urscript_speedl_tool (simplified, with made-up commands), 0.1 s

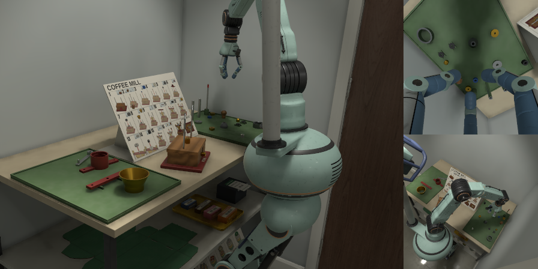R 138 307 1799, 1 100 -1, -98 1 18, 34, tips 0 -25 146, 22 13 146, -22 12 147. Base. Camera 563, 2 32 95, 100 -6 0

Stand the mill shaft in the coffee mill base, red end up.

speedl(in_tool([-0.180, 0.123, 0.016, 0.00, 0.00, 0.00]), a=5)
rq_move(194)
set_thumb([0.000, 0.000, 0.000])
set_index([0.000, 0.000, 0.000])
set_middle([0.000, 0.000, 0.000])
set_base([0.000, 0.000, 0.00])
